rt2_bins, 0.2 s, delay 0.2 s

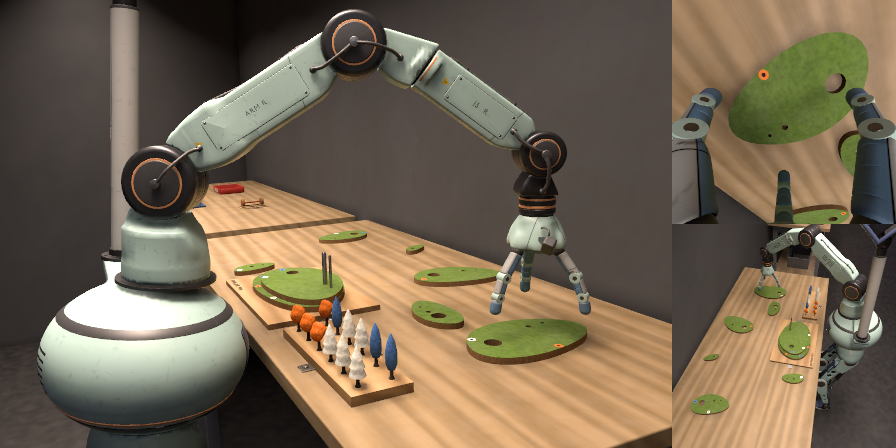R 546 -250 62, 0 0 -100, -50 86 0, 142, tips 0 -82 146, 71 41 147, -71 41 147. Base. Camera -152 -1023 397, 39 90 -19, 92 -40 -4

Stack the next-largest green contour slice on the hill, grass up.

0 128 129 111 128 128 128 0 128 128 128 128 128 128 128 128 128 128 128 128
